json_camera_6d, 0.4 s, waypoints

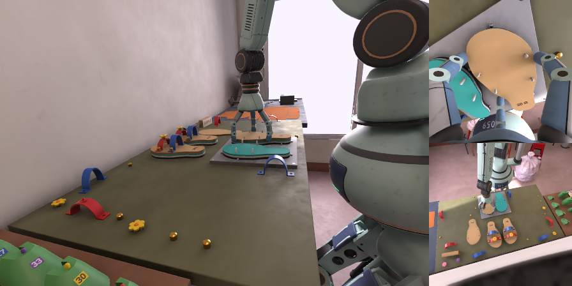R 136 -30 786, 8 95 30, 96 -15 22, 121, tips 0 -69 147, 61 34 146, -58 33 146. Base. Camera 254, -8 -95 -29
{"arm": {"position": [0.136, -0.030, 0.786], "rotation": [-0.259, -0.265, 0.929, 0.962, -0.153, 0.225], "gripper": 0.121, "thumb": [0.000, -0.069, 0.147], "index": [0.061, 0.034, 0.146], "middle": [-0.058, 0.033, 0.146]}, "base": [0.000, 0.000, 0.000]}

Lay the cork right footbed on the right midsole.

{"arm": {"position": [0.136, -0.030, 0.786], "rotation": [-0.259, -0.266, 0.928, 0.962, -0.153, 0.225], "gripper": 0.121, "thumb": [0.000, -0.070, 0.147], "index": [0.062, 0.035, 0.146], "middle": [-0.059, 0.034, 0.146]}, "base": [0.000, 0.000, 0.000]}
